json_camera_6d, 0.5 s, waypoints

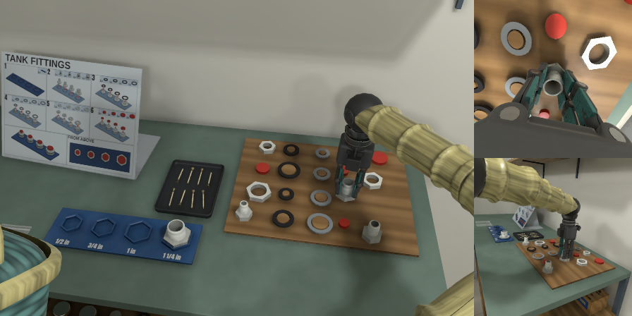R 286 69 1147, 1 74 68, 95 20 -23, 30. Base. Camera 869, -1 -74 -67
{"arm": {"position": [0.286, 0.069, 1.147], "rotation": [0.306, -0.646, 0.699, 0.952, 0.199, -0.233], "gripper": 0.030}, "base": [0.000, 0.000, 0.000]}

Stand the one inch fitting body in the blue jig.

{"arm": {"position": [0.285, 0.046, 1.126], "rotation": [0.304, -0.647, 0.699, 0.952, 0.197, -0.232], "gripper": 0.026}, "base": [0.000, 0.000, 0.000]}
